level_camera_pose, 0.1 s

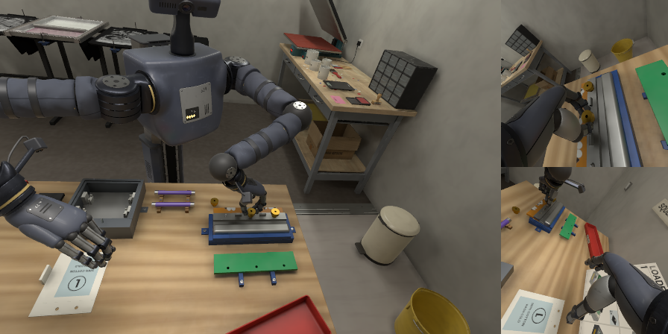R -279 473 295, 0 100 0, 100 0 -9, 96, tips 15 -12 123, 21 106 124, 4 106 125, -13 107 122, -28 104 102. L 82 602 544, 0 100 -1, -87 0 -50, 19, tips 14 -30 124, 24 -64 125, 6 -63 124, -10 -43 56, -22 -42 51. Base. Camera 670, 8 61 78, 99 -13 0
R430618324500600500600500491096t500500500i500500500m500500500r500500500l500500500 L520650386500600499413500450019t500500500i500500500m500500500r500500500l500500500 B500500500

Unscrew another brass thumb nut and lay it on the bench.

L521650386501600499413500450004t503493499i500503500m500502499
